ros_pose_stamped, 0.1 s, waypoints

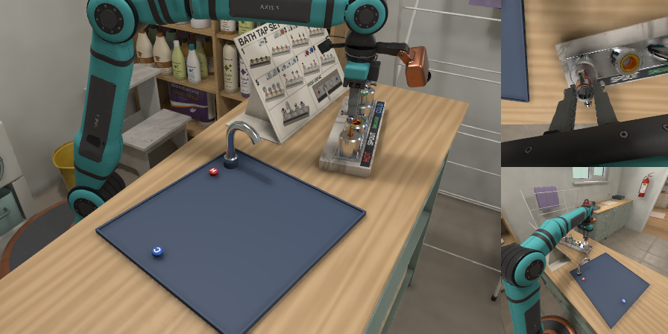R 785 -135 158, 0 0 -100, 31 95 0, 24. Base. Camera 567 -1078 652, -2 82 -58, 100 2 -1
pose: {position: {x: 0.7847, y: -0.1354, z: 0.1584}, orientation: {x: 0.159, y: 0.987, z: 0.000, w: 0.001}}
gripper: {position: 0.0242}
base: {forward: 0.0000, left: 0.0000, turn_left: 0.000}

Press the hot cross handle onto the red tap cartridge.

pose: {position: {x: 0.7859, y: -0.1370, z: 0.1445}, orientation: {x: 0.159, y: 0.987, z: 0.000, w: 0.001}}
gripper: {position: 0.0004}
